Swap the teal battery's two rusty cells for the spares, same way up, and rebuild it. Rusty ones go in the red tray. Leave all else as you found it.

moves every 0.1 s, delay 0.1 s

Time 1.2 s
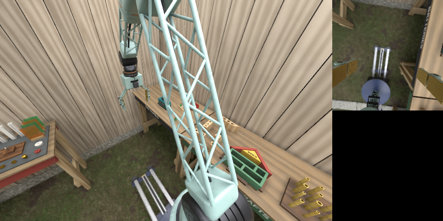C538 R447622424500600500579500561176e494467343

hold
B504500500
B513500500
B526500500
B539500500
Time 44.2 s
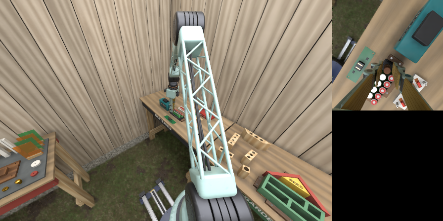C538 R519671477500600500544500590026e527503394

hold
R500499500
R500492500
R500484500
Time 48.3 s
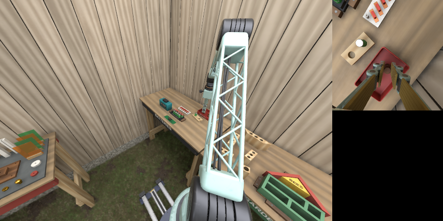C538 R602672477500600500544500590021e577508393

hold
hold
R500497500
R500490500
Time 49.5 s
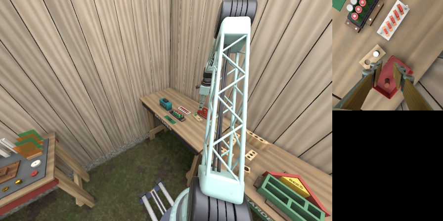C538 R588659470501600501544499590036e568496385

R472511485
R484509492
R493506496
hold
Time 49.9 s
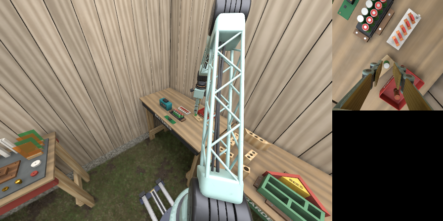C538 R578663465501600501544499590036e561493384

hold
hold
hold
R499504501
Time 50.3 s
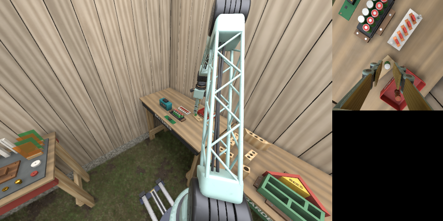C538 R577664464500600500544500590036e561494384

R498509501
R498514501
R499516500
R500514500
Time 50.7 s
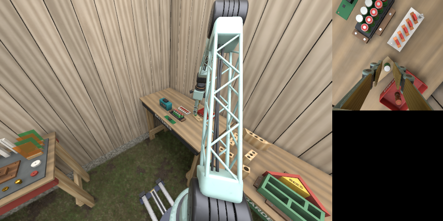C538 R577668465500600500544500590036e561496386

R500510500
hold
hold
R500500500
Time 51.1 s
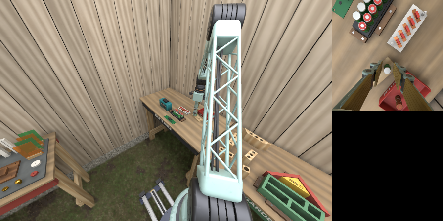C538 R577671465500600500544500590036e562498388

R500501500500500500464
hold
hold
hold
hold
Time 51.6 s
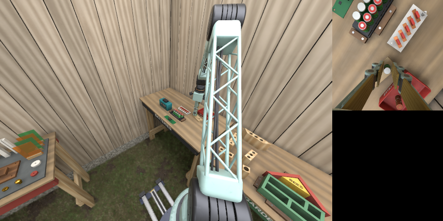C538 R577672465500600500544500590021e562498388

hold
R500495500
R500488500
R498478500
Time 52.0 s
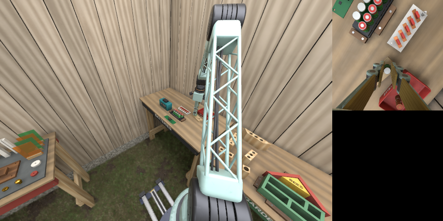C538 R577671465500600500544500590020e562498388

R496469501
R486469503
R470476507
R456487510
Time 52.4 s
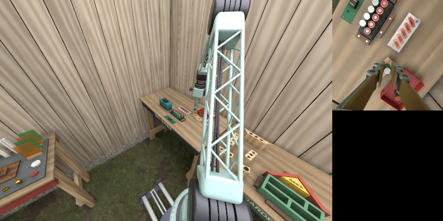C538 R574660465500600501544499590020e559492383

R448495512
R445499512
R445501512
R445500512
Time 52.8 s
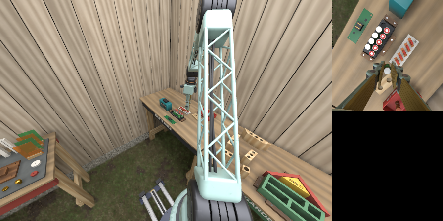C538 R553656470501600500544500590020e546491384

R445500513
R448501512
R454502510
R465504508
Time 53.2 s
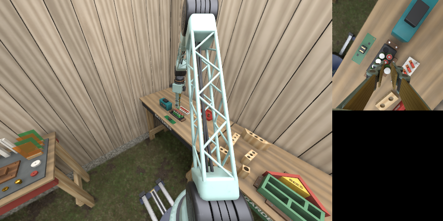C538 R530656475502600499544500590020e533494387

R478505505
R490505502
R497502501
hold
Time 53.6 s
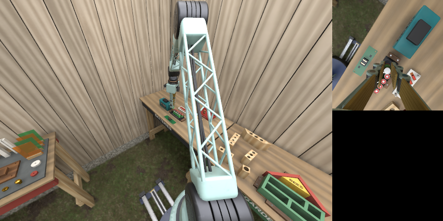C538 R519658477501600500544500590020e527496389

R501500500
hold
hold
R500504500
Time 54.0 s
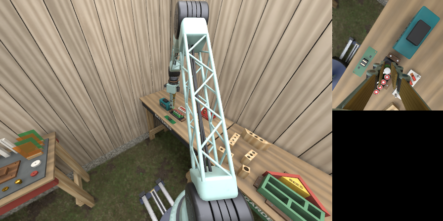C538 R519658477500600500544500590020e527496389

R500509500
R500516500
R500519499
R500518500
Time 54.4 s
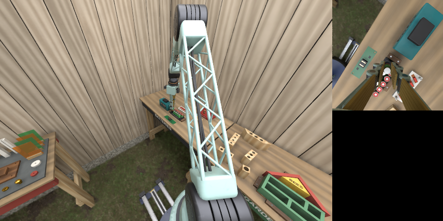C538 R519662477500600500544500590020e527498390

R500514500
R500509500
R500507500
R500506500
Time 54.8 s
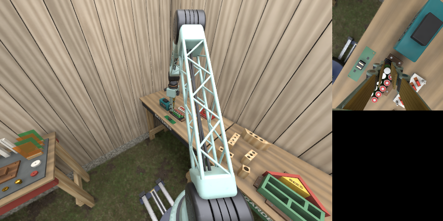C538 R519669477500600500544500590020e527502393

R500506500
hold
hold
R500500500
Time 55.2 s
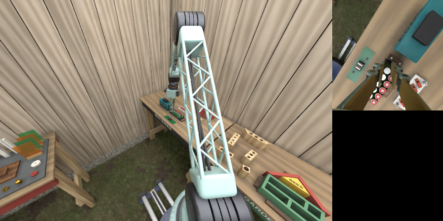C538 R519671477500600500544500590020e527503394

hold
R500500500500500500515
hold
hold
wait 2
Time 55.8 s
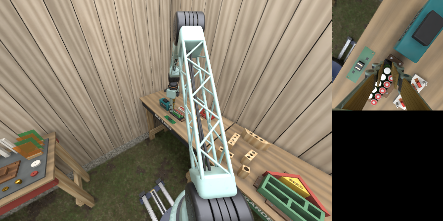C538 R519671477500600500544500590032e527503394

hold
R500499500
R500493500
R500486500
R501475500
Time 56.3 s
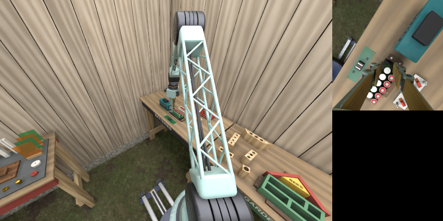C538 R519670477500600500544500590036e527502393

R503469501500501500538
R512474504499505500500
R522487508499509500500
R534503512499513500500
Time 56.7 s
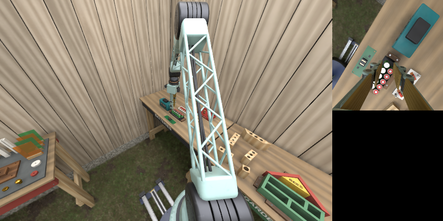C538 R521658478500600501546499589036e528497389

R543512514500517500500
R547519516500518500500
R546519515500518500500
R540518513501515500500
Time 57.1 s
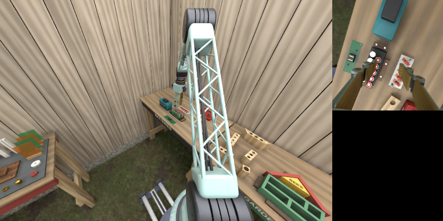C538 R538662484500600499565501576074e538502394

R533517511501512499500
R521514507501508499500
R511510504501505499500
R504505502
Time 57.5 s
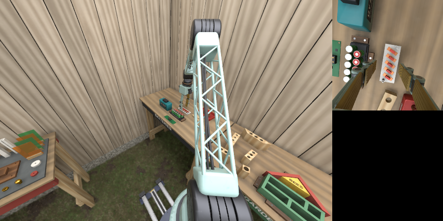C538 R552669488499600499578502562074e547509399

hold
hold
R500500499
hold
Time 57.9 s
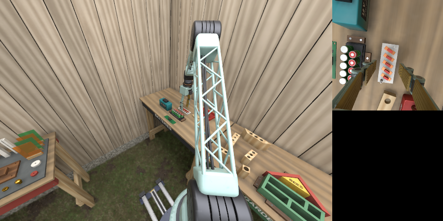C538 R553670489499600500579501561074e547510399

hold
R500504501
R500509501
R500514501
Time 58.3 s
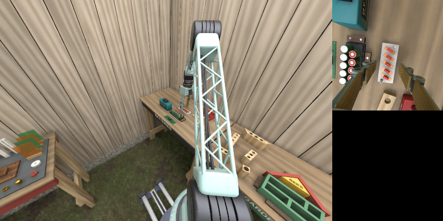C538 R553671489500600500579500561074e547510400

R500516500
R500514500
R500510500
R500504500
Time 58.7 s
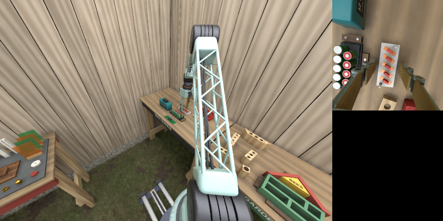C538 R553677489500600499579501561074e548514402

hold
hold
R500500500500500500460
R500500500500500500460
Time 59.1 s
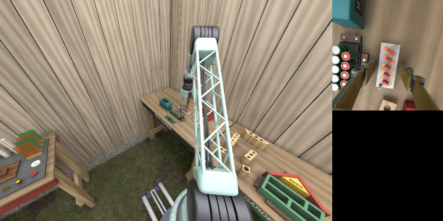C538 R553678489500600500579501561074e548514402

R500500500500500500460
R500500500500500500460
R500500500500500500460
R500500500500500500490
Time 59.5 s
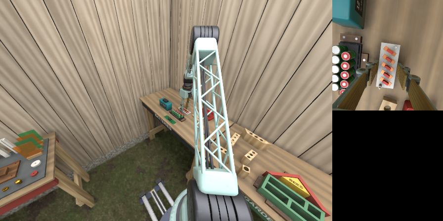C538 R553678489500600500579501561057e548514402

R500499500500500500490
R500493500500500500490
R499484500
R499474499
R497469497
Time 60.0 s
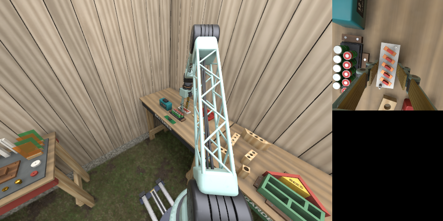C538 R553675489500600500579500561057e547512401

R490471489
R480476480
R470485470
R465492465
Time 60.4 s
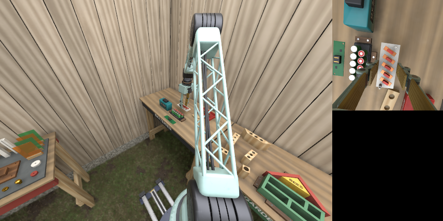C538 R549664484499600501579500561057e545503394

R466498465499500500500
R471501470
R480503479
R489505489
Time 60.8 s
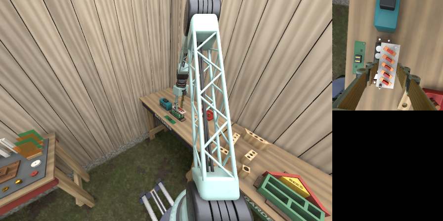C538 R535662470501600502579498561057e536493386

R496504496
hold
hold
hold
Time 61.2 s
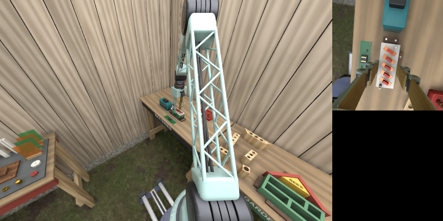C538 R532663467500600500579500561057e534493386

R500502500
R500505500
R500506500
R500505500
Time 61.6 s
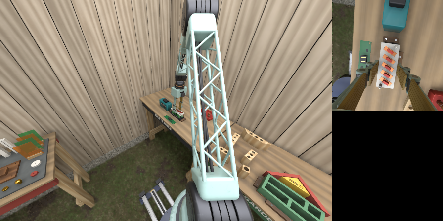C538 R532664467500600500579500561057e535494387

R500504499
R500504500
R500503500
hold
